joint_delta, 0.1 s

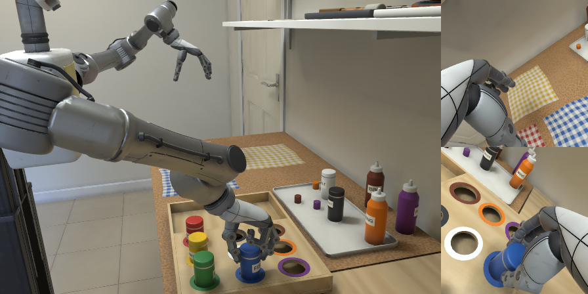R joints 27 100 -52 116 -123 32 -130, 478 -451 92, 1 0 -100, 100 0 1, 36, tips 14 23 134, 26 75 136, 6 76 135, -11 46 60. L joints 55 79 -19 120 -103 95 -131, 514 291 373, 0 0 -100, -100 0 0, 104, tips 9 10 133, 25 -112 135, 6 -113 135, -11 -113 131. Torso joints 732. Base. Camera 256 -1116 568, 23 92 -32, 97 -26 -4

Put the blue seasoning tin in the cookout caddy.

R498497500499494501504485t500523494i498488497m500489497r500500500 B500500500
